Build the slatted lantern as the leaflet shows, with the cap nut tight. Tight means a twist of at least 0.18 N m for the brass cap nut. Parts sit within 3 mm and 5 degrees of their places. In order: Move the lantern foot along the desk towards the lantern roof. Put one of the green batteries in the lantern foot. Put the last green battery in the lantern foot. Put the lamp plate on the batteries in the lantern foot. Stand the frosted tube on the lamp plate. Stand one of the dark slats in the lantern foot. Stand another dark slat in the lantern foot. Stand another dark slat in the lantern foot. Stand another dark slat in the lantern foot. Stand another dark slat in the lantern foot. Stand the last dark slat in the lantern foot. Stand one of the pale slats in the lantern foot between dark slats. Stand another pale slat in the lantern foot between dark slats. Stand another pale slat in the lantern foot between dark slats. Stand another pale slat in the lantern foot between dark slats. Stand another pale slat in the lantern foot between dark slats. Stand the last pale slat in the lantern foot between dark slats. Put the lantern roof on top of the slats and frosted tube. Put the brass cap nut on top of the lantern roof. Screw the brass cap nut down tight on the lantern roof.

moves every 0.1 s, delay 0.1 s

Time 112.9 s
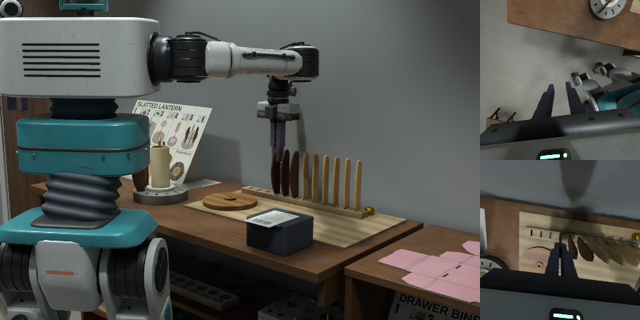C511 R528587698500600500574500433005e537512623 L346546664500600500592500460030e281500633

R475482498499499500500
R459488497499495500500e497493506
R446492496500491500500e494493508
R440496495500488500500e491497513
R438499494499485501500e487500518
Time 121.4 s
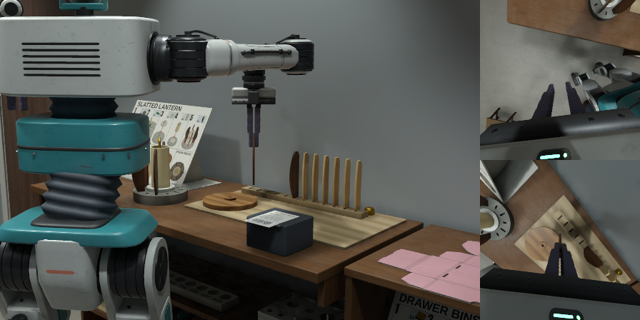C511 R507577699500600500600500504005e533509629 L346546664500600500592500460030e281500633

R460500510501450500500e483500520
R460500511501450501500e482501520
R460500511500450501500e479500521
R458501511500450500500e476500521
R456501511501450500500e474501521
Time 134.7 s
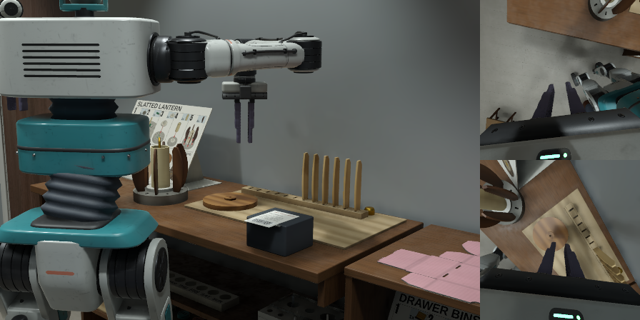C511 R506573688500600500600500498022e538507622 L346546664500600500592500460030e281500632

R562503489500538499500
R561505489500534499500
R559506490500529500500
R550507491500521500500
R538509493500512499500
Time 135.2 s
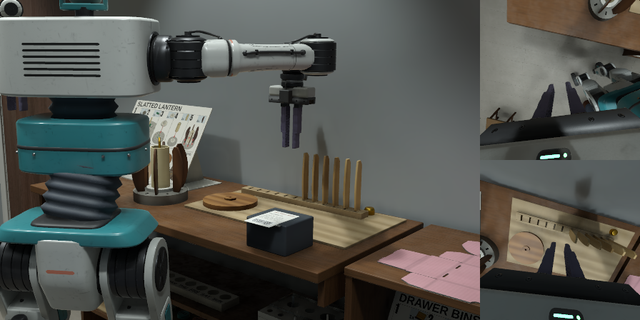C511 R539576682499600500579501438022e544508607 L346546664500600500592500460030e281499632

R522515496500505499500
R509522499
R503526500500500499500
R500525500e500502502
R500515500e499501502
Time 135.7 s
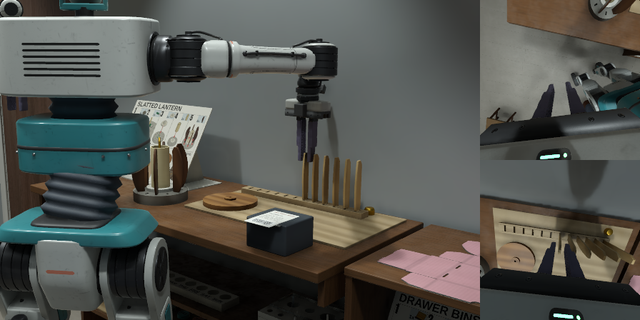C511 R548586680500600500574500432022e545511605 L346546664500600500592500460030e281499632

R500504500e500502501
hold
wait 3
R500500500500500500478
hold
hold
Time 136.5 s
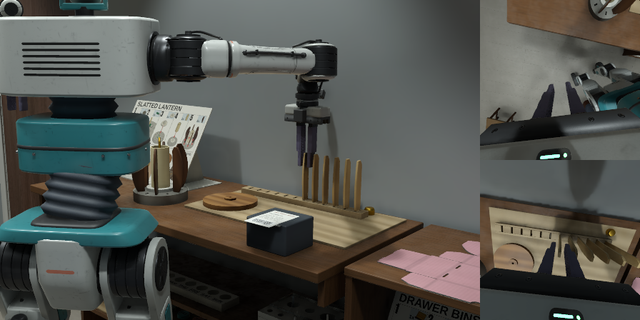C511 R547589680500600500574500432022e545511605 L346546664500600500592500460030e281499632

hold
hold
hold
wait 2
R500486500
R497473501
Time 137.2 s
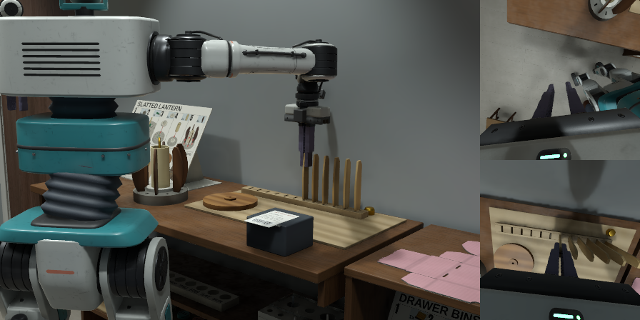C511 R547588680500600500574500433005e545511605 L346546664500600500592500460030e281499632

R487468503
R474469506
R458471510500502500500
R446474512499505500500e493489519 Le500501500
R441476512499509500500e490487524
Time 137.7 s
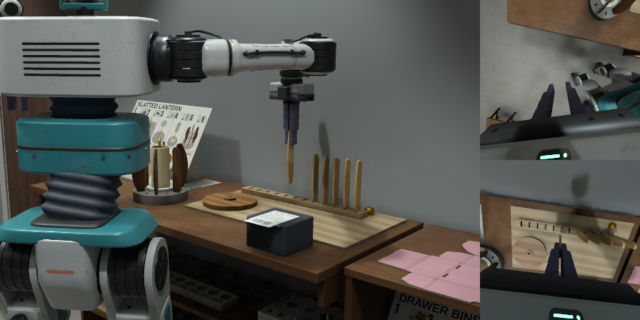C511 R533572683501600500572500431005e544508608 L346546664500600500592500460030e281499632

R440476513500512501500
R439476513500514501500
R440476513500515501500
R440477513500516501500
R440477513500517501500e474485533
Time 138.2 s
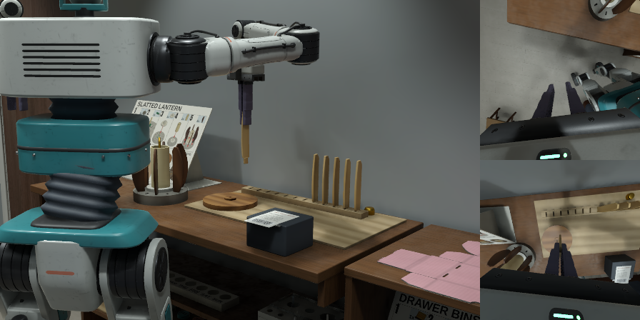C511 R500558691501600500553500415005e536502623 L346546664500600500592500460030e281499633

R440477513500518500500e470483533
R440476513500518500500e466483532
R439476513500518501500
R440477513501517501500
R440478513501516500500
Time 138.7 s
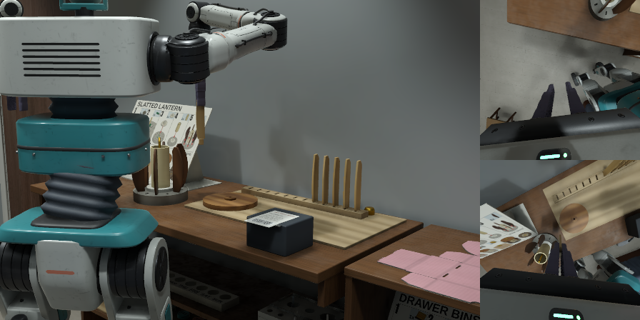C511 R467545698500600499521499402005e518493642 L346546664500600500592500460030e281499632

R439480513501515500500
R439486513501514500500e448486519
R442492513501511501500e448489515
R452501511501508501500
R463510509501505500500
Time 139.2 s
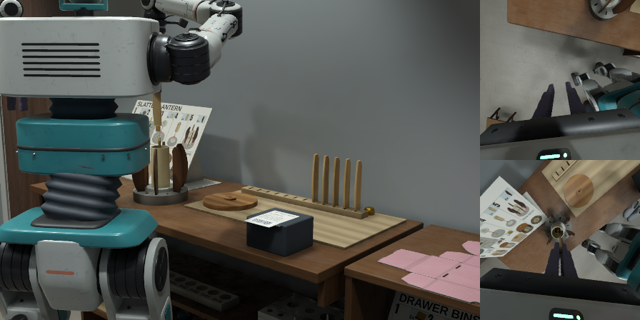C511 R434537705500600499496499400005e490486654 L346546664500600500592500460030e281499633

R473523507
R480535505
R488547503500500501500
R494556502e503526505
R498560501e505528504
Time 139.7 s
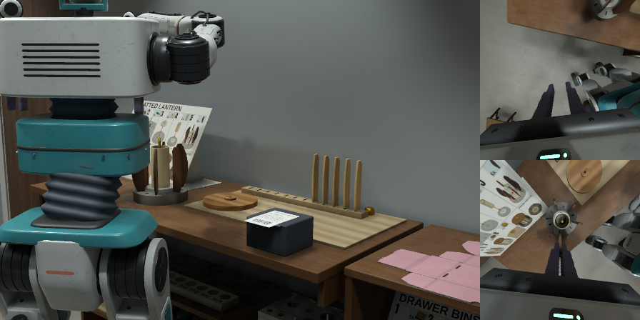C511 R422556708501600499493500400005e478494659 L346546664500600500592500460030e281499632

R500558500e504527503
R500547499
R500532500
R500516500
R500505500
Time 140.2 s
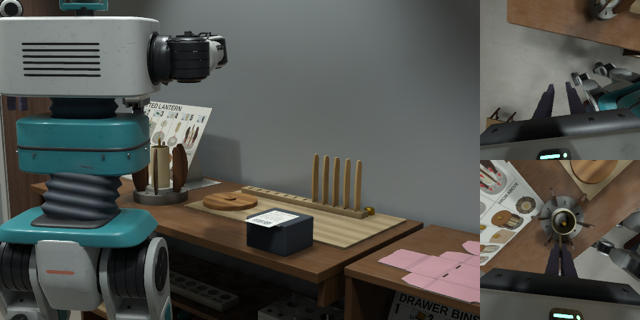C511 R422581708500600500493500400005e479507660 L346546664500600500592500460030e281499632

hold
hold
R500501500
R500503501
R500505501
R499507500
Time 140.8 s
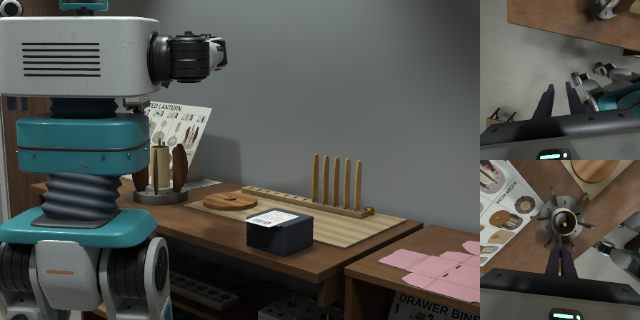C511 R422582708500600500493500400005e479508660 L346546664500600500592500460030e281499632

R500509499
R500510500
R500511500
R500509500
R500505500
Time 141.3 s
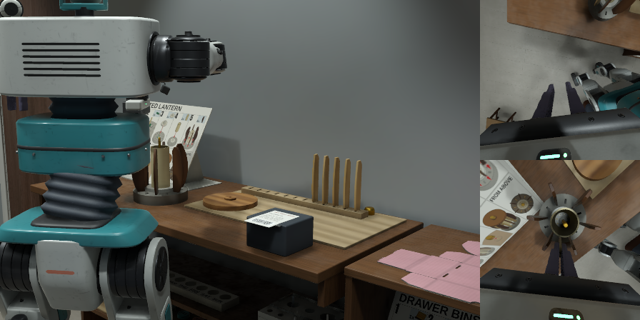C511 R422587708500600500493500400005e479511660 L346546664500600500592500460030e281499632

hold
hold
R500501500500500500510
R500501500500500500507
hold
hold
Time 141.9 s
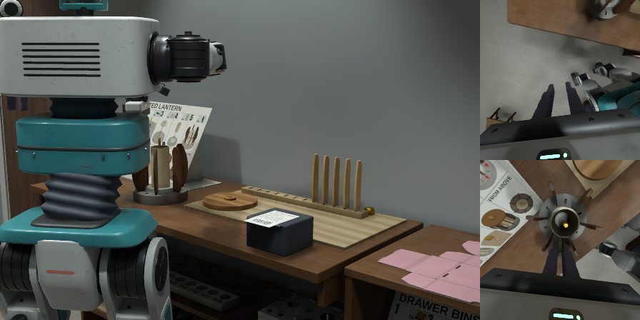C511 R422588708500600500493500400015e479511660 L346546664500600500592500460030e281499632

hold
hold
hold
hold
R500497500500500500506
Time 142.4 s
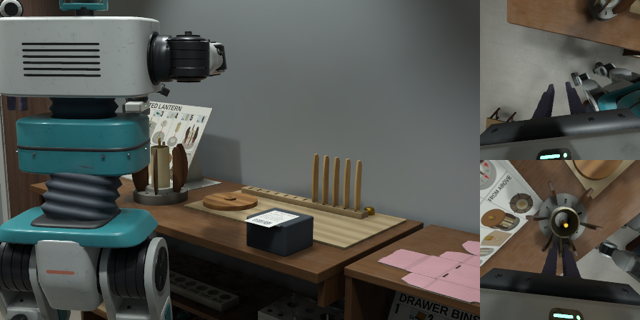C511 R422588708500600500493500400012e479511660 L346546664500600500592500460030e281499632

R500487500
R500476500
R501470500
R503470500500500500505e503481499
R511472497
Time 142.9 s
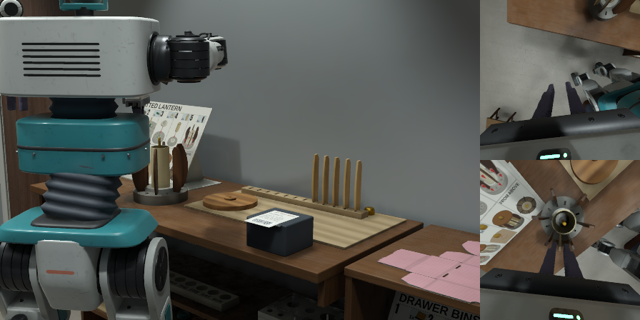C511 R422578708500600500493500400023e479507660 L346546664500600500592500460030e281499632

R523475494500499500500
R539480490500496500500
R551486488499493500500
R558493486499490500500
R560497485499489500500e551498477
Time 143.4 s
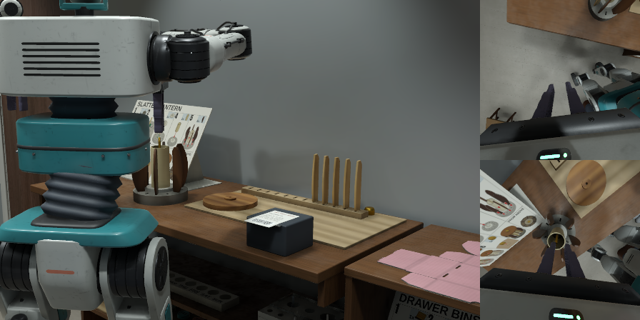C511 R441567703500600500501500400023e496500656 L346546664500600500592500460030e281499632

R560501485499488500500e548498473
R561503485499487500500
R561505484499486499500
R561505484499485499500
R560506485499485499500
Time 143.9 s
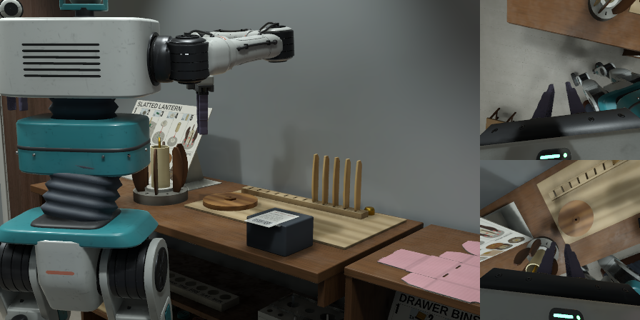C511 R474567695500600500526501403023e522501640 L346546664500600500592500460030e281500632

R560506485500485500500e530503464
R560506485500485500500
R560506485500485499500
R560506485499486499500
R560506485499486500500
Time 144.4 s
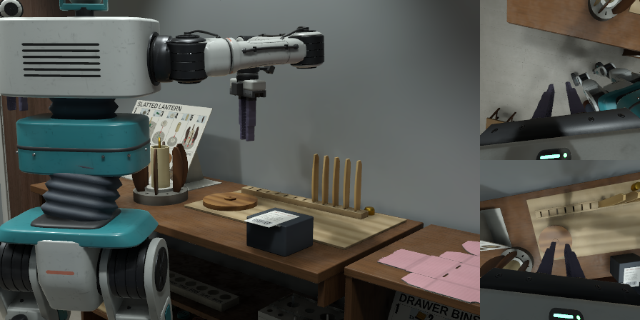C511 R508571686500600501552501415023e539504619 L346546664500600500592500460030e281499632

R560506485500487500500
R560507485500488499500e510502472
R559507485500489499500e507500478
R556508486500491499500e505500483
R547509488500494499500e504504487
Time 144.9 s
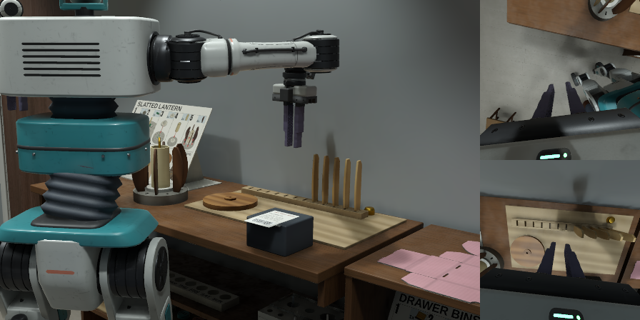C511 R541574677499600500570501429023e545506603 L346546664500600500592500460030e281499632

R535510491500496499500e502504493
R520516495
R508522498
R503526500
R501525500
